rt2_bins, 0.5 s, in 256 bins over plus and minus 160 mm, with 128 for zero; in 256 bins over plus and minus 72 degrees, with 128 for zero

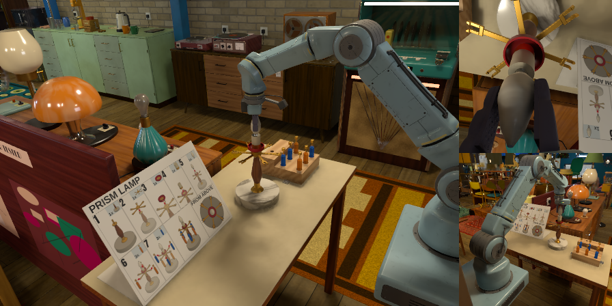R 657 -49 294, -1 0 -100, -46 89 1, 33. Camera 113 850 760, 52 -71 -47, -82 -56 -6

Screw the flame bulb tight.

0 139 128 128 127 128 35 146
